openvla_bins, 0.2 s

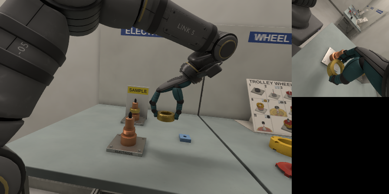R 56 48 370, -8 98 17, -94 -13 30, 42, tips 13 10 105, 20 65 106, 5 65 105. Base. Camera 1087, 9 -98 -17

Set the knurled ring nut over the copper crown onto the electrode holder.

100 113 138 132 82 121 87 128 128 128 128 128 128 128 128 128 128 128 128
